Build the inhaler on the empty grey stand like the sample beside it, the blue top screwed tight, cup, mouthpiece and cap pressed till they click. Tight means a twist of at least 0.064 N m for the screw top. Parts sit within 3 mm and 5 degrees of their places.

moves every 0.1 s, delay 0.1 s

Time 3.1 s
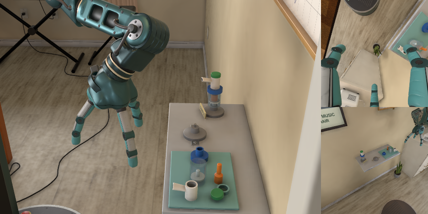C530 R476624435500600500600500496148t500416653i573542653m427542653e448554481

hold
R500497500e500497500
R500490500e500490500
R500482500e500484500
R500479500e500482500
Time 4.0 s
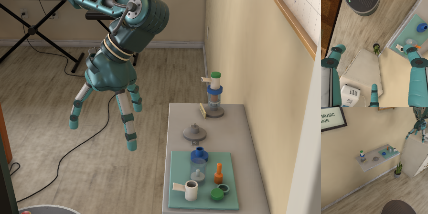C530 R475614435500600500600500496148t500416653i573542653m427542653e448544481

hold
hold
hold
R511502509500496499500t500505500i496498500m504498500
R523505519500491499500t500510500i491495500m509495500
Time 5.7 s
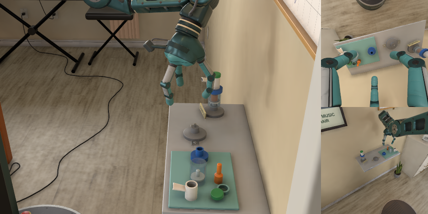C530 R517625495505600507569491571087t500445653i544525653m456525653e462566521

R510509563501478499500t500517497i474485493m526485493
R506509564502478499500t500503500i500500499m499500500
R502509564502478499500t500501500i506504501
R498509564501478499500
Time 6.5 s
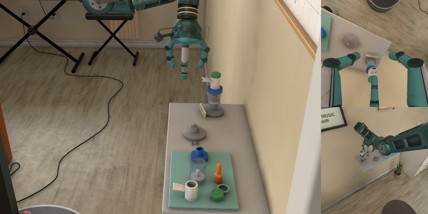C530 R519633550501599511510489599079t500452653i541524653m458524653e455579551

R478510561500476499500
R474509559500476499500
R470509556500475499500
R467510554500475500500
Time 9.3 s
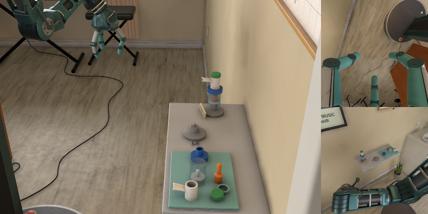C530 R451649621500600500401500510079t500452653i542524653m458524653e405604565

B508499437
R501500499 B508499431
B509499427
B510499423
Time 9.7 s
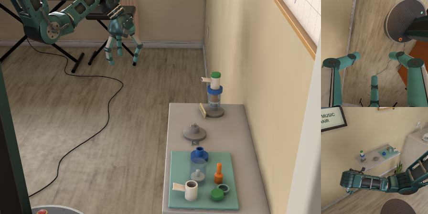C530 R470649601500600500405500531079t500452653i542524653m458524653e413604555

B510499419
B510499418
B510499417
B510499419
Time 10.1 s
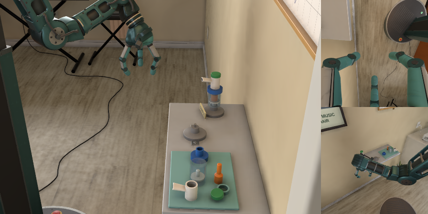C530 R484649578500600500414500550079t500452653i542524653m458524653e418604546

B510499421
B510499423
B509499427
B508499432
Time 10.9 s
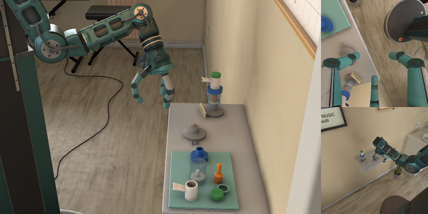C530 R496649526500600500442500582079t500452653i542524653m458524653e424604524

B504499470
B502500479
B501500488
R500500502 B503500495
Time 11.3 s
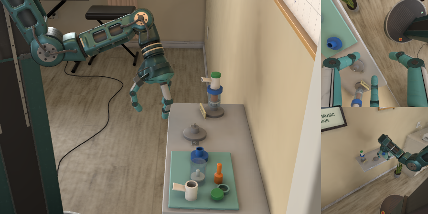C530 R496649514500600500450500587079t500452653i542524653m458524653e423604519

B512500499
B524500501
B538500502
B549500502
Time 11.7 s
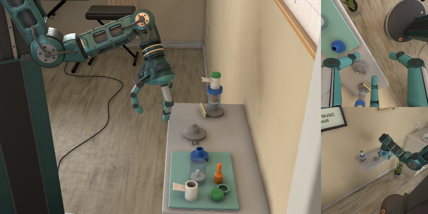C530 R498649509500600499452501587079t500452653i542524653m458524653e426604514

B558500502
B562500502
B562500501
B559500500
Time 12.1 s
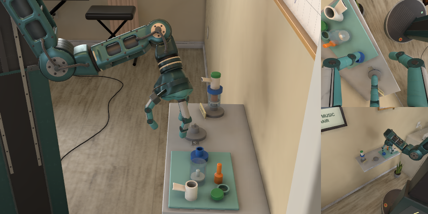C530 R509649487500600500451500587079t500452653i542524653m458524653e436604493

R499499501 B554500500
B546500500
B534500500
B520500500
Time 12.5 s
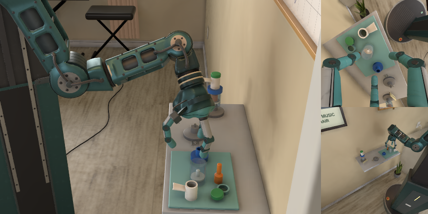C530 R520649466500600500451500587079t500452653i542524653m458524653e447604472

hold
hold
hold
hold
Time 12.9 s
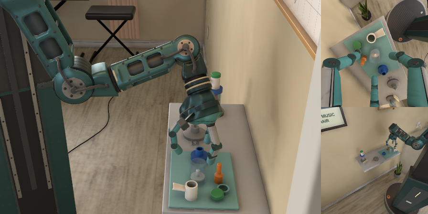C530 R522649462500600500451500587079t500452653i542524653m458524653e450604468

hold
hold
hold
hold
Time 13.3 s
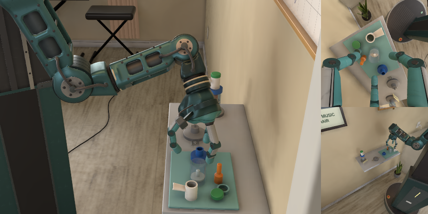C530 R522649462500600500451500587079t500452653i542524653m458524653e449604468

hold
hold
R501512501t500504500i497498500m503498500
R501524501t500510500i492495500m508495500
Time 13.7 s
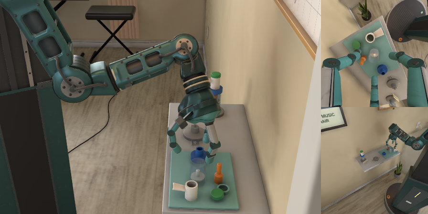C530 R522649462500600500451500587079t500452653i542524653m458524653e449604468

R501529502t500512500i490494500m510494500
R501527502t500512500i490494500m511494500
R500521502t500512500i489494500m511494500
R499513501t500512500i489494500m511494500
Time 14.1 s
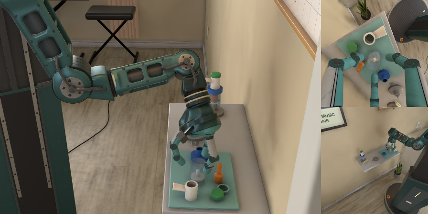C530 R523660463500600500451500587058t500464653i533519653m467519653e449605468

R500506500t500502500i495497500m504497500
Rt500508497i490494496m511494496
Rt500517493i480488490m521488490
Rt500519492i478487488m523487488
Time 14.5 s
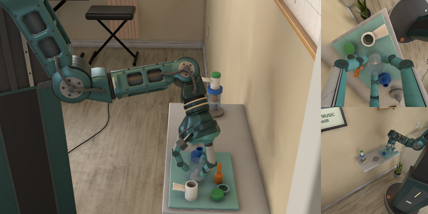C530 R523664463500600500451500587039t500473652i524514652m476514653e449605468

Ri478487488m523487487
Rt500518492i476486487m524486487
hold
hold
R500488501500499500500
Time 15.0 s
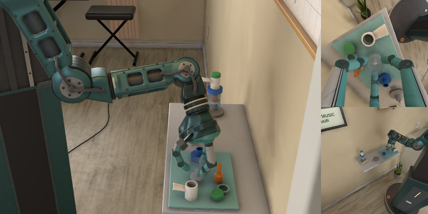C530 R523664463500600500451500587035t500475652i523513651m477513652e449605468

R500477505
R501471520500498500500
R502471535500496500500
R503476547500495500500
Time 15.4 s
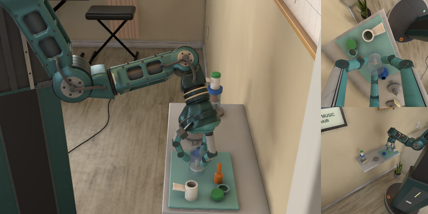C530 R523656467500600500450500587035t500475652i523513651m477513652e449604469

R503483553500496500500t500520491i475486486m526486486
R503489556500496500500t500521490i473485485m528485484
R503493556501495500500m528485484
R502497556501495501500m528485484
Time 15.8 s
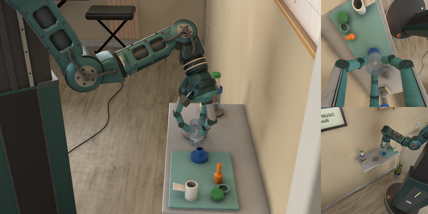C530 R524648489501600499444501583035t500475652i523513651m477513652e454602478

R502501556501496500500t500523488i470483481m531483481
R503506551500496500500m531483481
R503511544500496500500t500526487i467482479m534482478
R502514529i467482479m534482478
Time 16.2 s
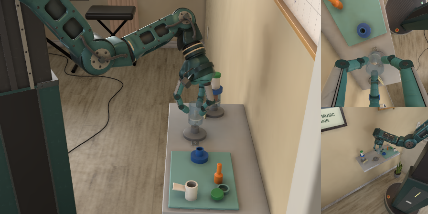C530 R525649514500600499438501579035t500476651i523513651m477513652e460594492

R500515513501499500500i467482479m534482478
R500510503i467482479m534482478
Ri467482479m534482478
Ri467482479m534482478
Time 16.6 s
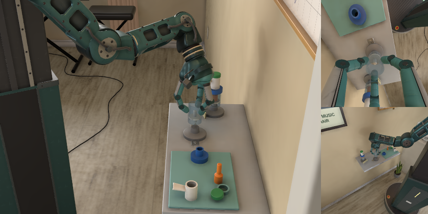C530 R525654520500600500437500578034t500476651i523513651m477513652e461593494

Ri467482479m534482478
Ri467482479m534482478
R501502500i467482479m534482478
R501504499501500500500i467483479m534482478
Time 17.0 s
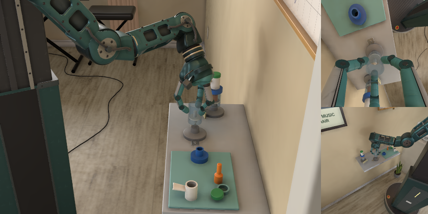C530 R525654520500600500437500578034t500476651i523513651m477513652e461593494

R501508499i467483479m534482478
R500511500i467483479m534483478
R500512500i467483479m534483478
R499513500i467483479m534483478
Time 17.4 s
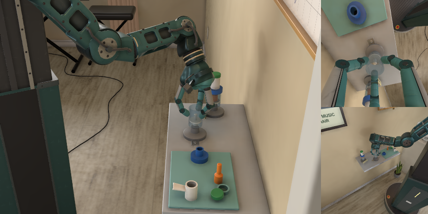C530 R526657520500600501437499578034t500476651i523513651m477513652e462593494

R499513500t500525487i467483479m534483478
R499517499i467483480m534483479
R499517499
hold
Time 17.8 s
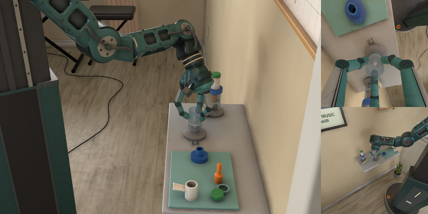C530 R526659520502600501437500578034t500476651i523513651m477513651e462592495

R499510499
R499504499
R499503499
R499503499
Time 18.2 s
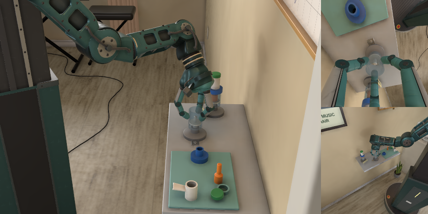C530 R526659520501600501437500578034t500476651i523513651m477513651e462592494

hold
hold
R500500500500500500500
hold
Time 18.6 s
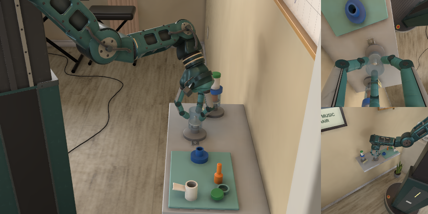C530 R526659520501600501437500578034t500476651i523513651m477513651e462593494

hold
hold
R500500500
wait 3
R500502499t500518492i476486487m524486487
R500504499t500505498i492496497m508496497
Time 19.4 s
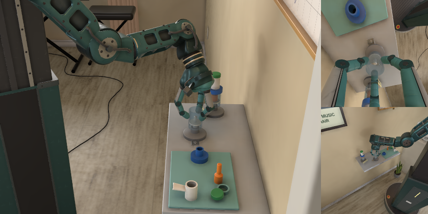C530 R526659520501600501437500578034t500476651i523513651m477513651e462593494

Rt500499500i500500501m499500500
R500503499499500501500t500499500i501500500
R500501499t500499500i501501500m499501500
R500498499t500498500i502501500m499501500
